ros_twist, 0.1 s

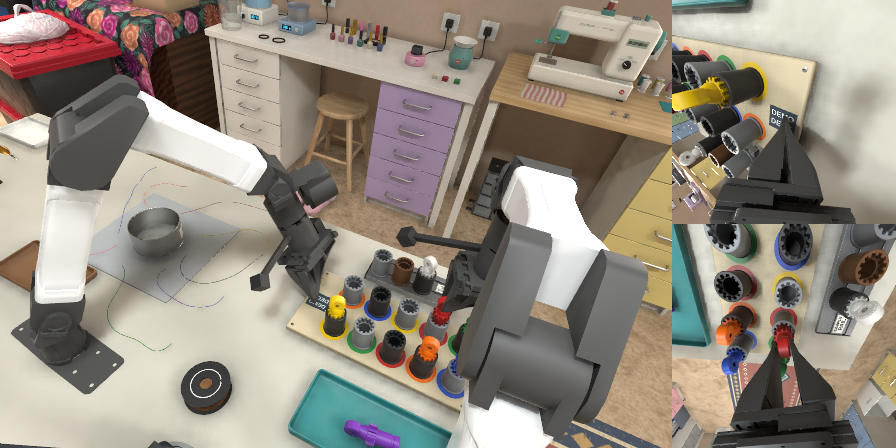R 410 -204 105, 0 1 -100, 92 39 0, 17. L 352 11 27, 5 -52 -85, 3 85 -52, 0. Camera -48 -221 620, 67 34 -66, 51 -86 8

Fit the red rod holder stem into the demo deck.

right_twist: {linear: {x: 0.001, y: 0.000, z: 0.114}, angular: {x: 0.00, y: -0.03, z: 0.00}}
right_gripper: {position: 0.007}
left_twist: {linear: {x: 0.000, y: 0.000, z: 0.000}, angular: {x: 0.00, y: 0.00, z: 0.00}}
left_gripper: {position: 0.000}
